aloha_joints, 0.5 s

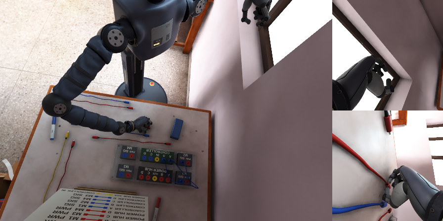R joints 49 72 -105 104 -9 23 -11, 372 -231 2, 64 34 -69, -47 88 1, 4, tips 17 33 106, 18 61 108, 6 44 74, -10 40 66, -22 39 59. L joints 13 124 44 136 93 -66 72, 385 213 587, 50 0 -87, -87 0 -50, 12, tips 17 -28 106, 17 -66 108, 6 -43 74, -10 -40 66, -21 -39 60. Torso joints 770. Base. Camera 552 -450 1044, -19 34 -92, 62 77 16
[0.224, 2.168, 0.763, 2.379, 1.622, -1.147, 1.256, 0.13, 0.017, -0.028, 0.106, 0.017, -0.066, 0.108, 0.006, -0.043, 0.074, -0.010, -0.040, 0.066, -0.021, -0.039, 0.060, 0.854, 1.252, -1.825, 1.820, -0.158, 0.400, -0.200, 0.04, 0.017, 0.033, 0.106, 0.018, 0.061, 0.108, 0.006, 0.044, 0.074, -0.010, 0.040, 0.066, -0.022, 0.039, 0.059, 0.770, 0.000, 0.000, 0.000]

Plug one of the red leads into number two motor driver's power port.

[0.218, 2.176, 0.765, 2.376, 1.622, -1.143, 1.259, 0.13, 0.017, -0.028, 0.106, 0.017, -0.066, 0.108, 0.006, -0.043, 0.074, -0.010, -0.040, 0.067, -0.021, -0.039, 0.060, 0.849, 1.248, -1.823, 1.807, -0.155, 0.404, -0.205, 0.00, 0.020, 0.050, 0.097, 0.021, 0.043, 0.098, 0.007, 0.044, 0.068, -0.010, 0.040, 0.061, -0.020, 0.039, 0.054, 0.769, 0.000, 0.000, 0.000]
